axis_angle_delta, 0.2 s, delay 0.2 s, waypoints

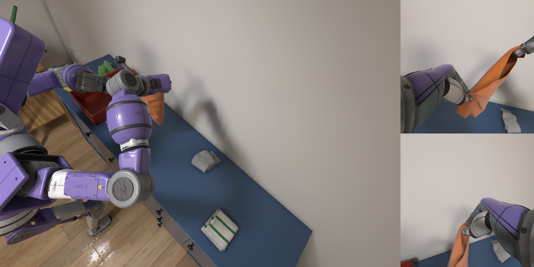R 562 -176 431, 43 43 -80, 82 -55 14, 0, tips 14 42 125, 17 52 126, 6 45 63, -10 43 56. L 527 -93 300, 28 -71 -65, -94 -34 -5, 0, tips 14 -42 124, 17 -52 126, 7 -44 64, -10 -41 57. Base. Camera 180 -614 1000, 49 26 -83, 67 -73 16

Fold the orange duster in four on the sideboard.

right position: -1.1 -1.0 -2.0; rotation: -0.54 0.17 0.82 11.8; thumb: 0.4 2.2 -0.9; index: 0.3 -2.2 -1.0; middle: 0.0 0.0 0.0; ring: 0.0 -0.1 0.1
left position: 0.1 2.8 1.0; rotation: 0.76 0.06 -0.65 11.5; thumb: 0.3 -2.1 -0.9; index: 0.4 2.2 -0.9; middle: 0.0 0.0 -0.1; ring: 0.0 -0.2 -0.1
